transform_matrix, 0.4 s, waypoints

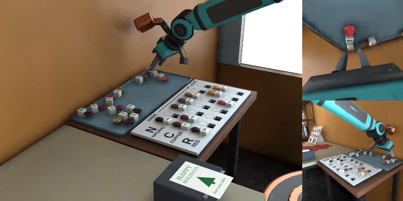R 685 -280 63, 53 -31 -79, 50 87 0, 33. Base. Camera 408 996 589, 21 -86 -46, -98 -22 -3
matrix: -0.683 0.501 0.532 0.685 0.395 0.866 -0.308 -0.280 -0.615 -0.001 -0.789 0.063; gripper: 0.033
base: 0.000 0.000 0.000

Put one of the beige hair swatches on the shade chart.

matrix: -0.656 0.513 0.553 0.697 0.394 0.858 -0.328 -0.295 -0.643 0.003 -0.766 0.052
